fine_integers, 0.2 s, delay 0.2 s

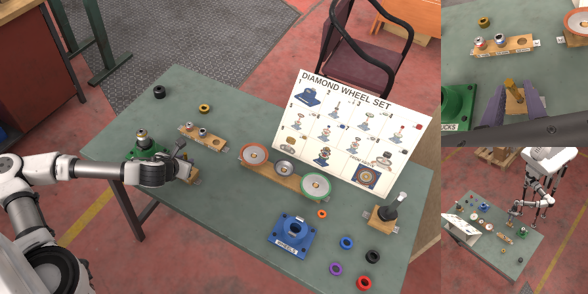R 716 168 105, 69 26 -67, 35 -94 -1, 28. Base. Camera 331 -361 1007, 44 42 -79, 69 -72 0
71619,16762,10508,-26998,-4768,-11881,2770,0,0,0

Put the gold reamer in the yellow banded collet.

71753,16842,10277,-26999,-4770,-11887,0,-6,5,0
